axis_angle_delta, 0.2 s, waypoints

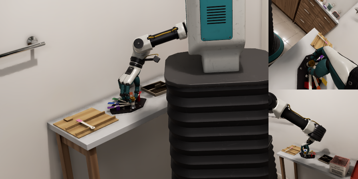R 321 -416 51, 0 -1 -100, 62 78 0, 31, tips 15 24 124, 24 70 125, 6 70 126, -10 40 66, -21 39 60. Base. Camera 80 1389 840, 12 -92 -38, -99 -9 -9

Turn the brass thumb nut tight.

position: 0.0 0.0 0.0; rotation: 0.00 0.00 1.00 46.2; gripper: 3.2; thumb: -0.1 -0.1 0.0; index: 0.0 0.0 0.0; middle: 0.0 0.0 0.0; ring: 0.0 0.0 0.0; little: -0.1 0.0 -0.1
base: 0.0 0.0 0.1
